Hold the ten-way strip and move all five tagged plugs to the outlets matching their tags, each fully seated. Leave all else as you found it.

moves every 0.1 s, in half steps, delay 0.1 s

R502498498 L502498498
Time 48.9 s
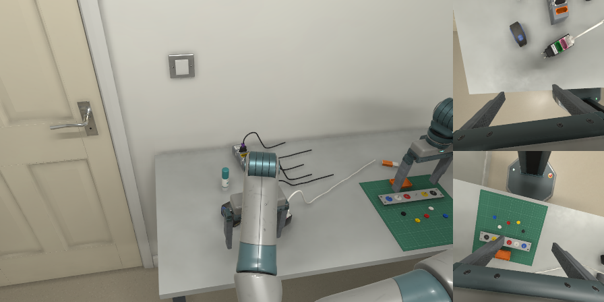C541 R643695437500600500403500474128e713662470 L514701391500600500597500526128e515664312

B500502500
B501507500
B502515500
B503523499
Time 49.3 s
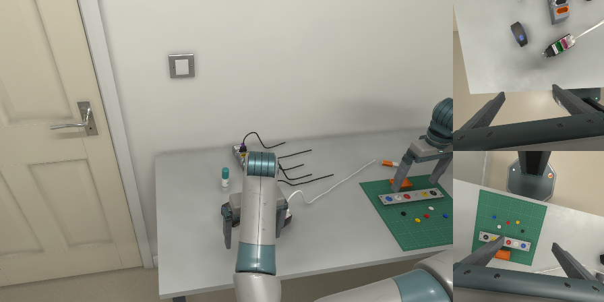C541 R642695437500600500403500474128e712662469 L513700391500600500597500526128e514664312

L498500498 B504530499
B505536499
B506543500
B507549499
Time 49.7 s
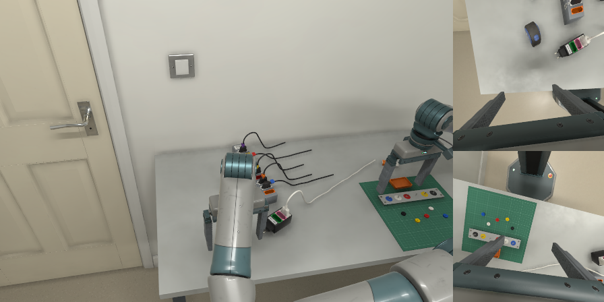C541 R628695435500600500403500475128e700662468 L499701389500600500597500525128e503664311

B508554499
B508558499
B508562499
B509565499
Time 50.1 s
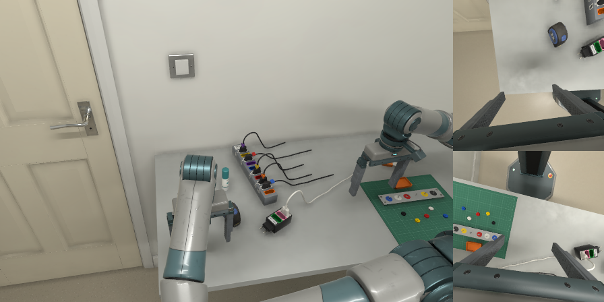C541 R606695433500600500403500475128e679662465 L476701387500600500597500525128e480664308

B509567499
B510568499
B510569498
B510569498
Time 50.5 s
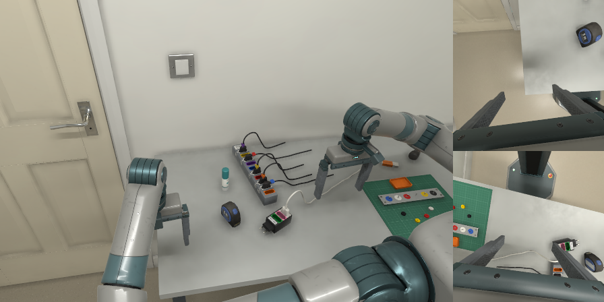C541 R578695430500600500403500475128e652662462 L448701384500600500597500525128e452664306

B509568499
R504498498 B509565499
B508562499
B508559499
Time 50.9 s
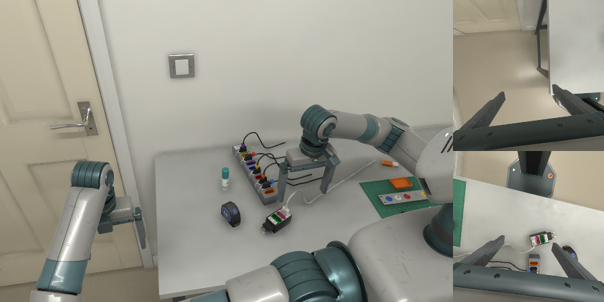C541 R550695426500600500403500476128e624662459 L420701382500600500597500524128e424664303

B507554499
B507549499
B506543499
B505537499
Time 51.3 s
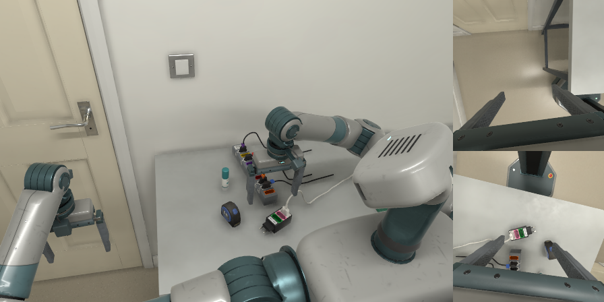C541 R528695424500600500403500476128e601662456 L398701380500600500597500524128e401664301

B504530500
B503524500
B502516500
B501508499
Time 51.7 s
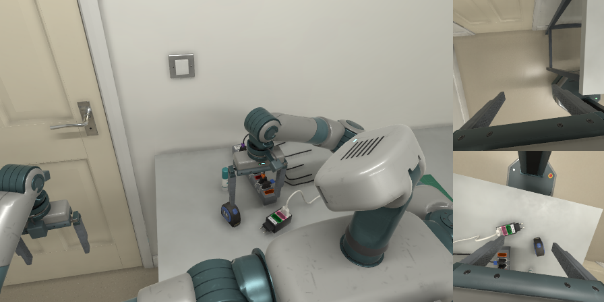C541 R516695423500600500403500476128e587662454 L386701379500600500597500524128e386664300

hold
hold
hold
hold
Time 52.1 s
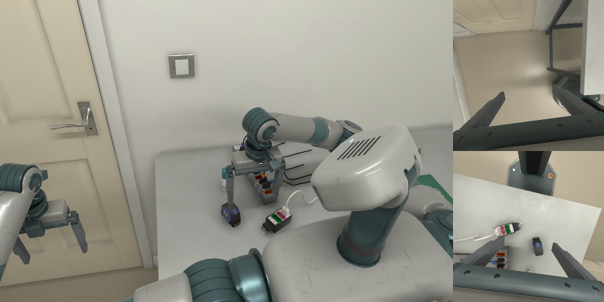C541 R516695423500600500403500476128e586662454 L386700379500600500597500524128e385664300

R500498498500500500460 L502500500502500500460
R502498500500504500460e504492502 L512498510510504502460e502502494
R506498504500508500460e510482504 L529494525520508505460e504508486
R506498508500516500460e518466508 L555494549540516509460e513534474
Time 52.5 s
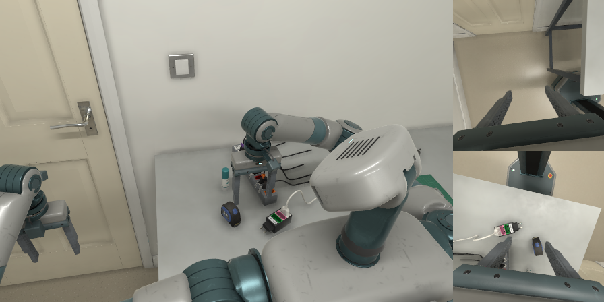C541 R516695423500600500403500477086e587661454 L387701380499600504597500522080e386665299

R506500514500524500460e524454509 L580492572558524510460e523568469
R507500520500534500469e532444511 L609490597576532508460
R507500524500540500500e536440511 L629484615586538506460
R509498530500542502500e536438509 L643482622588542502500e560658498
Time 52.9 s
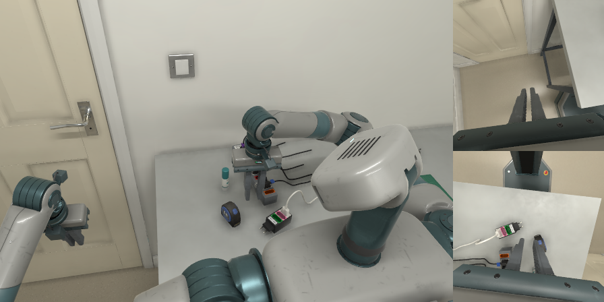C541 R516695426501600500400501493024e591654456 L401700394498593538600500508000e390678295

R509498536500544502500e538440507 L653478626584544500500e564658516
R511500542500544502500e538440505 L657478622570546494500e551624539
R513502546500544500500e538442503 L659480618554546493500e530580563
R513502548500542500500e536444501 L653484608534544493500e500532584
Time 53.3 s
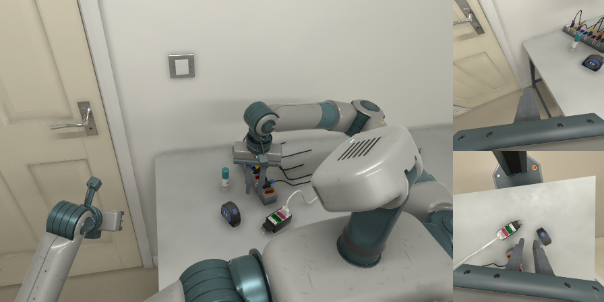C541 R518696432501600500401501516024e597644457 L424698413511571569599500484000e397697299

R513500550500540500500e532458501 L647488598518542496500e485504608
R513500550500538502500 L636490592508538498500e481496629
R513500550502536502500 L628492591504538498500e494504644
R513500550502536502500 L624494591502538498500e514522660
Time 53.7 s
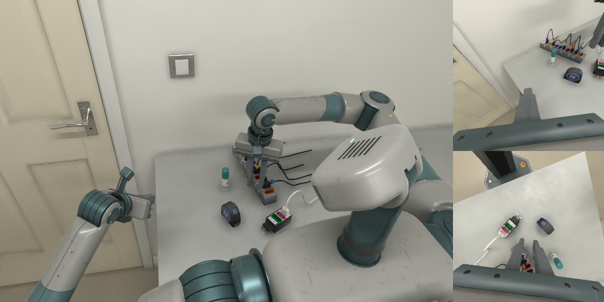C541 R519696439501600499406501535024e601639457 L443696426526566571594500466000e395697312

R513500552502538500500 L629494599502540500500e533532675
R513500556500542500500 L635494607500542500500e551536689
R516502558500544500500 L641494614500544500500e565530694
R516502560500544500500 L643494618500546500500e577522692
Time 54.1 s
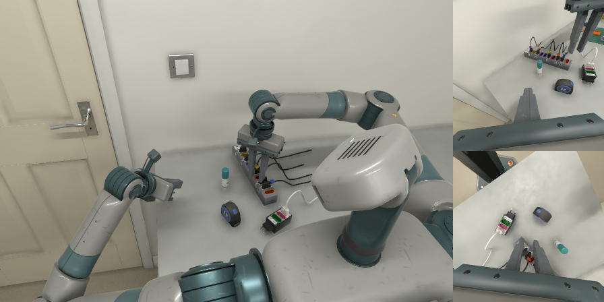C541 R521696447500600500416500554024e604639457 L462696442540566564585500447000e399702337

R515502556502544500500 L645494618500546500500
R513500552502544500500 L643492616502546500500
R513500548502544500500 L643492614502546500500
R511500544502544500500 L639496612502546502500
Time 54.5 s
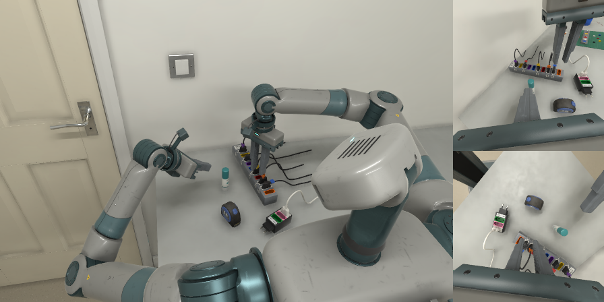C541 R523697457501600500433501574024e607639457 L487695462557565551567500426000e414704372

R511500538500544500500 L635510605500544502500
R509500532500544502500 L622530593500544502500
R509500526500540502500 L604556571500540500500
R507498520502536500500 L583574552502536500500
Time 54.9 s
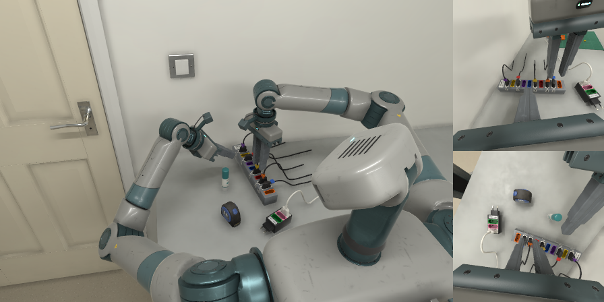C541 R524697462500600499450501587024e608639457 L504698476566566537550499413000e426701388

R504498514502528500500 L557572531502526500500
R502498508502520500500 L536562515502518500500
L518538506
hold
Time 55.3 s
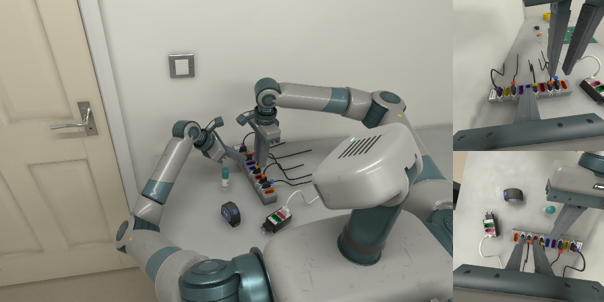C541 R525697465500600500463500593024e609639457 L513708482571565527536500407000e435703394

R502498498500502500500 L504506500500502500500
hold
hold
hold
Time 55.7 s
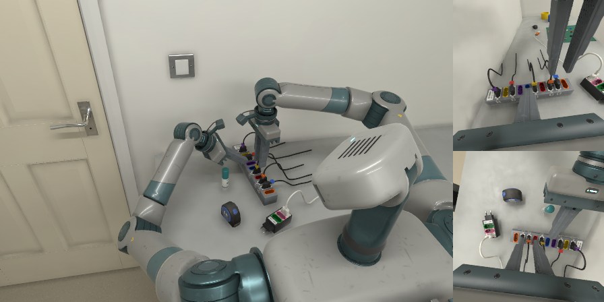C541 R525697465500600500465500594024e609639457 L514710482571565526535500406000e436704394

hold
hold
L500496496
R502496496 L502494496
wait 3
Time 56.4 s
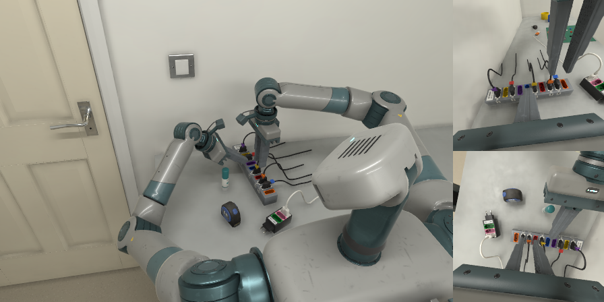C541 R525697465500600500465500594024e609639457 L514710482571565526535500406000e436704394

hold
Le496492502
Le476476501
Le460458501
Le450446501
Le448438501
